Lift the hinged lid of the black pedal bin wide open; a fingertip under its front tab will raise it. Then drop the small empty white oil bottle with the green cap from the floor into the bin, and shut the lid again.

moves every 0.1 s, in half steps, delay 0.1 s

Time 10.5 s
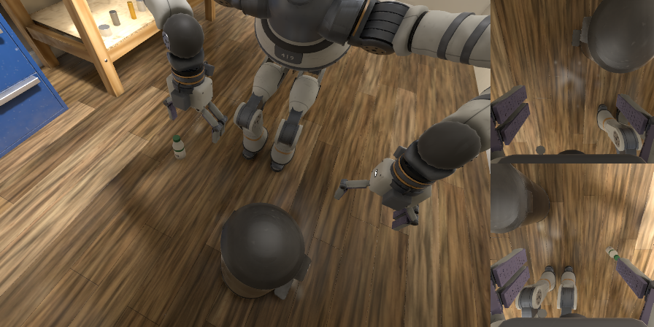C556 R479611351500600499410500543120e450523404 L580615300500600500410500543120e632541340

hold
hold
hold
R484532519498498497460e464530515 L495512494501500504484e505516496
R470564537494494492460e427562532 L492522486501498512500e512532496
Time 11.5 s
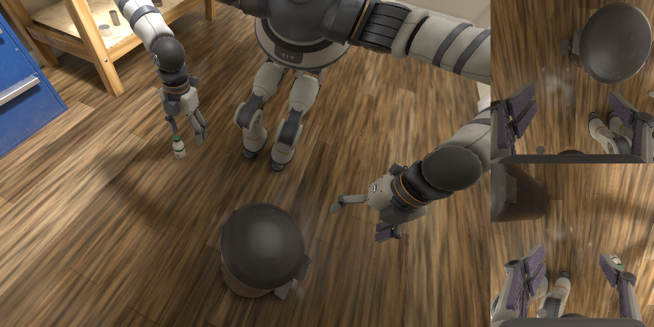C556 R467637367509599491407511536080e429545418 L576626294480598500411482542104e635552338

R460586560492492493500 L485540476500496523500
R460588563494494495500 L483542478500496523500
R461586564493494498500 L483544478500498523500
R459586566493496498500 L482544479498498524500
R459586568496494498500 L483544478498498524500
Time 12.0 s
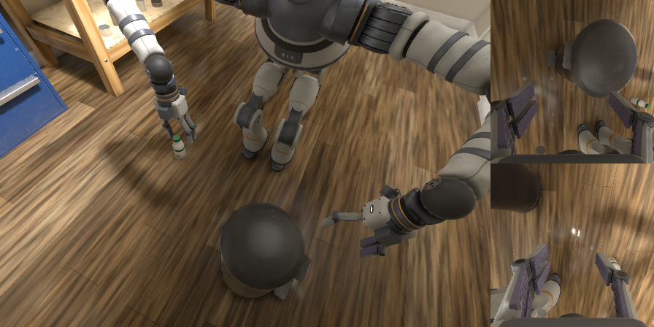C556 R457659383513598485406517530070e422557433 L571636288461592500415465540104e634559337

R462584569497496500500 L483544478500498523500
R462580569496496501500 L482544479500498523500
R461580572 L482548479500496523500
R462580573500498503500 L482548479500496523500
R463580578501498504500 L482550479500498523500
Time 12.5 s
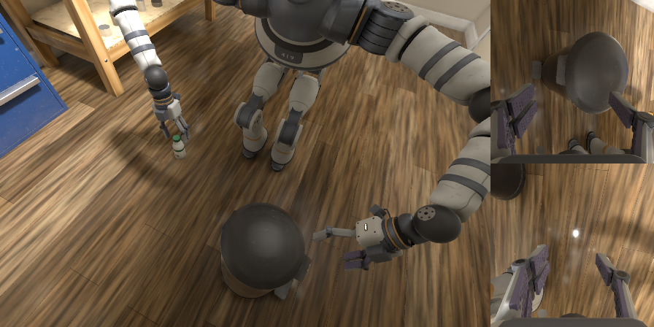C556 R448680400514598484405518527070e421567444 L567648283444583500423449538104e631568335

R464576579502498506500 L481548482500498523500
R466572581503498508500 L480550483500498523500
R467572582506500508500 L480552483500496523500
R469568586508502511500 L478554484500496523500
R472566589511504514500 L481554484498498521500
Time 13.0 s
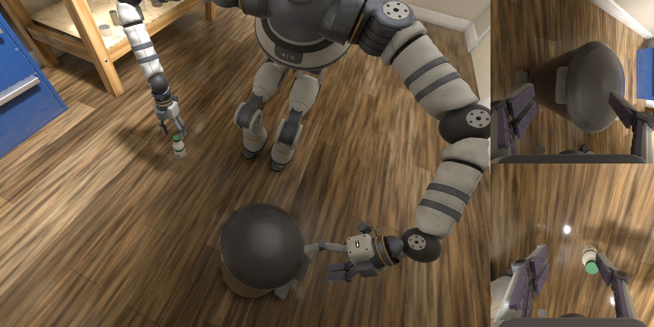C556 R440698421507599488404510527070e423577449 L562660279430571499434435536104e623582333

R475556586512504516500 L482546489499498518500
R479546576511504514500 L486538491501498514500
R488526547506502511500 L491522494
L496510498500498503500
hold
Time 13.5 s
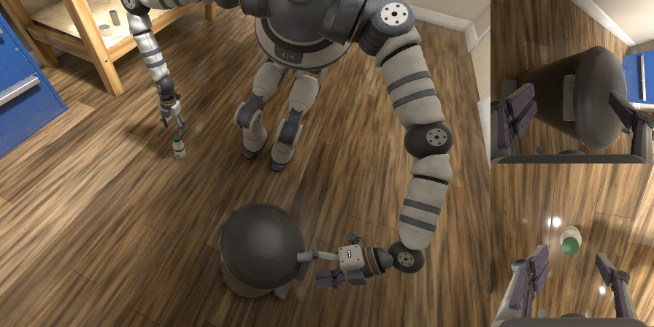C556 R436706434498600494404500529070e425584454 L560667277424565498439429535104e614593333

hold
hold
R505524496 L485498506498502501500
R507546492 L469496516
R507562492e518556481 L461496522
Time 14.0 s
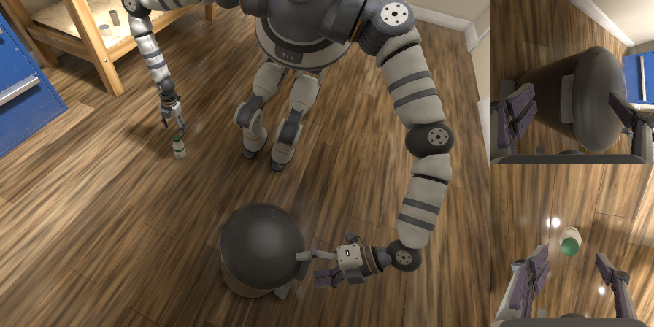C556 R437712433498600494404500529070e426588452 L556666279423564498440429536104e616592334

R504562495500500500460e523558490 L466498521
R502560499500500500460e525554494 L476500515
R502550499500500500460e524546495 L486500508
R500530500 L495498504
R500512500
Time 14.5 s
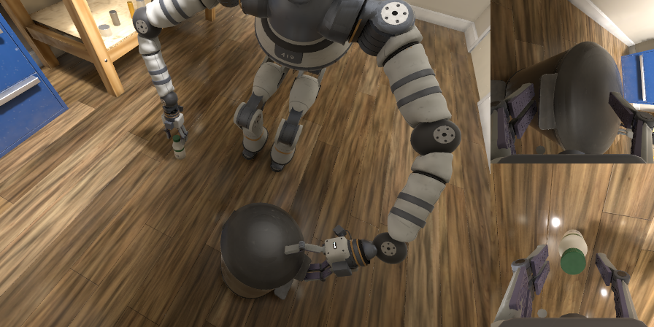C556 R437723432498600494404500529066e431600449 L552666282424564498439429536104e617590334

R500502500500500500463
hold
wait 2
R500498500500500500495
hold
hold
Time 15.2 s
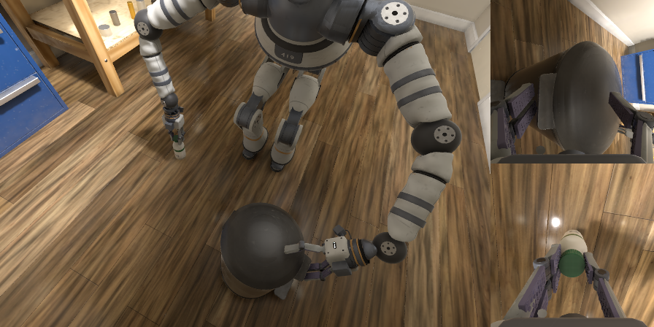C556 R437724432498600494404500529033e431600449 L552666282423564498440429536104e617590334

hold
R514474479497502500500 L500490503
R530446457494502499500 L500476503499502498500
R548426441494504499500 L500450503494502499500
R559422436493504498500 L495428506492504499500e545454504
R565422434492504496500 L487404512490506500500
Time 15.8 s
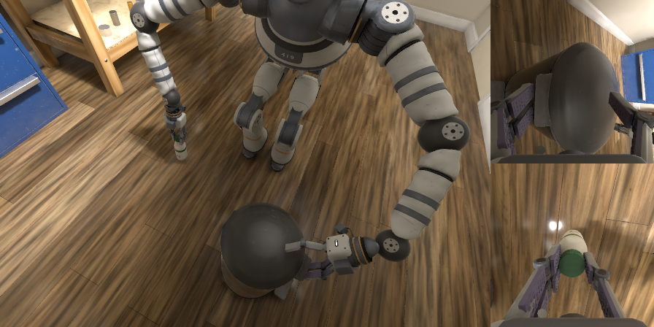C556 R444713424498600491405501531033e428593452 L552660282424565497439430538104e623584334

R568424431490502497500 L476392521492508499500
R571426432492502499500 L463388528493510498500
R572426433493504498500 L455392534495512496500
R574426432492504496500 L448396537498514497500
R575428434492504496500 L444402539499514496500
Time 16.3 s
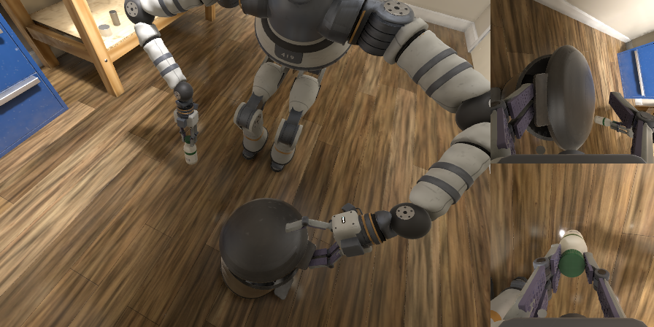C556 R463692406500599484406505534033e426590449 L543631289426567498440435548104e630567334

R577430432493504498500 L437408542502512493500
R577430432493504498500 L429414546506512491500e466450485
R580430433493502498500 L422420549507510490500
R578432434492502496500 L418430551507510490500
R578432434492504496500 L412442553510508490500
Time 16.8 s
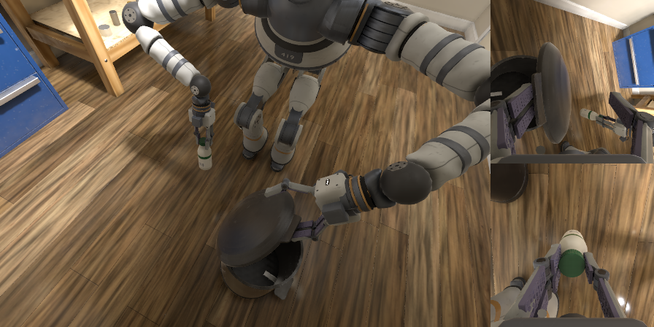C556 R482674389501598478407509536033e428593435 L526611300432573507439439550104e621553330

R578432434492504496500 L406452555513506488500
R576434435492502499500e534520415 L405464556514502485500
R579432436492502499500e543518410 L402472559514502485500
R579434436493504498500e549512408 L410484553514500485500
R580432433492504496500e556502408 L421492544513498488500
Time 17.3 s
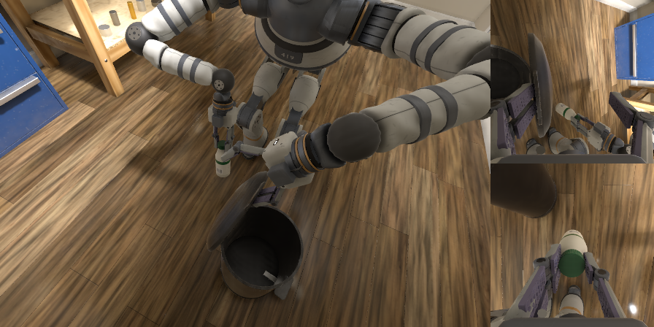C556 R500659375502596473408513538033e438597413 L505602313442579517433441546104e597543328

R578434434492504496500e560496413 L443498530508496491500
R579434436492502496500e565490416 L464500519505498496500
R577438440493502498500e567486422 L483502508502498499500
R570442443493502498500e562484433
R544462465493502498500 L500500500
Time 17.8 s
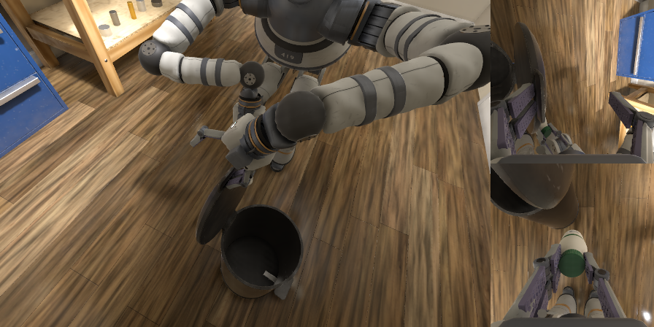C556 R519643359503595468410516540033e454595392 L494602318447582520428443541104e587541328

R519484486
hold
hold
hold
hold
R521482482498502497500 L524486485
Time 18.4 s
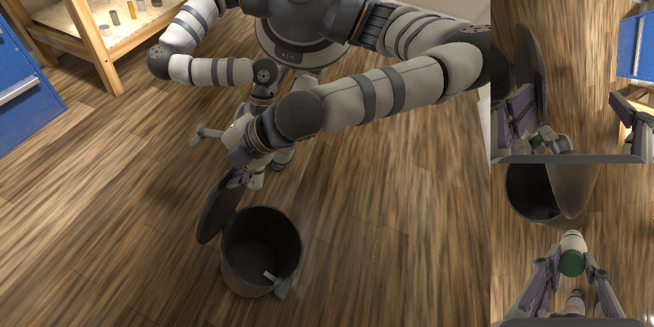C556 R523640356503594465410518540033e456594391 L494602318446582520429443541104e588541328

R544464462494504495500 L547472470500500500460
R559454438491504494500 L561464462497502500460
R556456425489504496500e558482461 L555470466496502498460
R544468409488504497500 L534482479
R529486398487504500500
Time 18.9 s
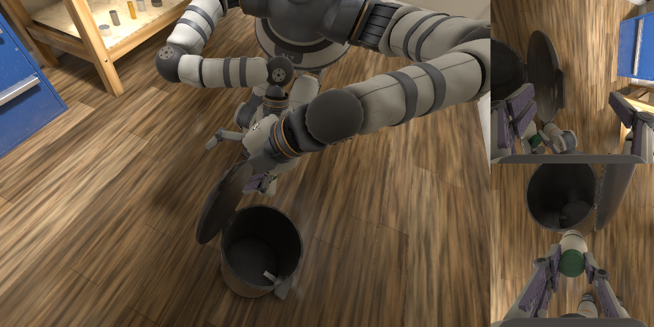C556 R534631343505592460412523542033e468590382 L505595312447582519429444542097e597539329

R510516400485502504500 L502498499499500498464
R499544406485500506500e528508494
R493570418484500509500e528524501
R492584433484500509500e529534506
R492594446484500509500e529538508
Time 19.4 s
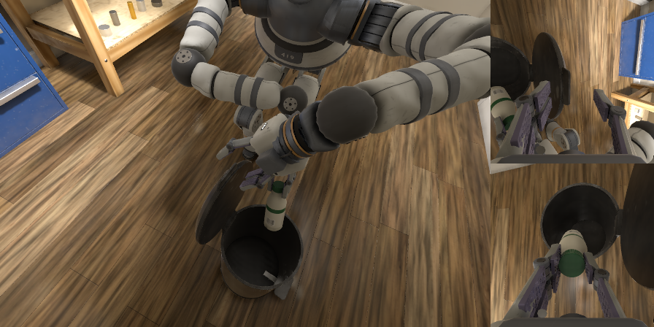C556 R536640320499587451412523541033e477591379 L506595311447583518428445543061e597539329

R494600455484498509500e532530506
R494604459486498508500e538524504
R494602465486498508500e545528506
R496596471488500507500e550526507
R495584476489500508500e550524507
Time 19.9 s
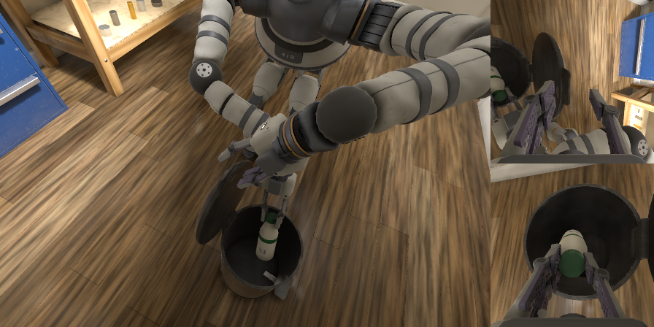C556 R534667308493580441410520539033e488598381 L506595311447583518428445543052e597539329

R496552485e534516505
Re511508504
hold
R498502501
hold
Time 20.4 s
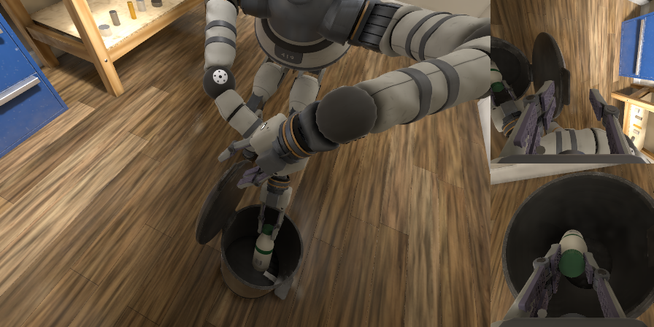C556 R534674306491578439409519538033e493600382 L506595311447583518428445543052e597539329

hold
hold
R500498500500500500525
hold
R499496498
hold
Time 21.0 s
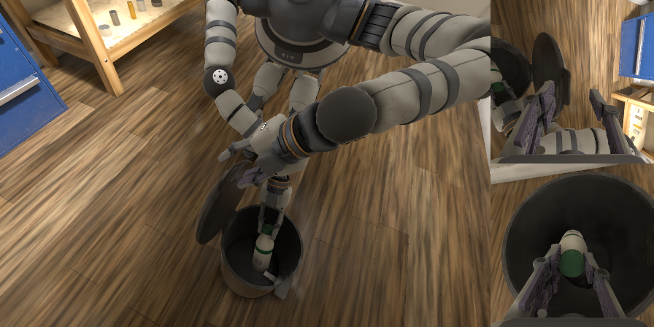C556 R534673306491578439409519538042e492600381 L506595311447583518428445543052e597539329

R500496500
R502492503
R509476516507500492500
R518458531516500485500
R530438550526498481500
